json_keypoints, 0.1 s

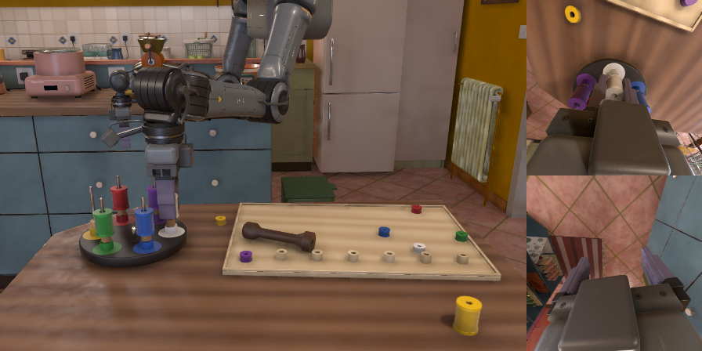R 497 -261 838, 0 0 -100, 0 -100 0, 94. L 427 640 928, 0 0 -100, 25 97 0, 28. Base. Camera 484 1438 1247, -26 -91 -31, -96 28 -1
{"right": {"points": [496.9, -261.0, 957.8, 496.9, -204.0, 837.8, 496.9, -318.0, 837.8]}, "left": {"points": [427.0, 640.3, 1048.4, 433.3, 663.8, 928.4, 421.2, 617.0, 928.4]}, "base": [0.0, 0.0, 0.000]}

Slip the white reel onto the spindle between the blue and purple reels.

{"right": {"points": [497.2, -260.7, 957.8, 497.2, -203.7, 837.8, 497.2, -317.7, 837.8]}, "left": {"points": [426.6, 640.1, 1045.6, 432.5, 661.5, 925.6, 421.5, 619.0, 925.5]}, "base": [0.0, 0.1, 0.000]}
